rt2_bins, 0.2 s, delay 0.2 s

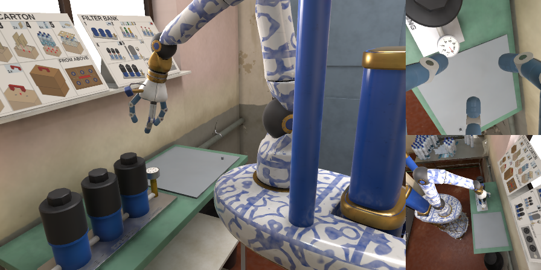R 473 122 277, 34 11 -93, 80 -56 23, 61, tips 0 -39 147, 33 19 146, -33 19 147. Base. Camera -276 679 541, 64 -70 -32, -75 -66 -5

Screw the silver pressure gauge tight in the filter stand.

0 128 128 128 127 129 128 146 128 128 128 128 128 128 128 128 128 128 128 128
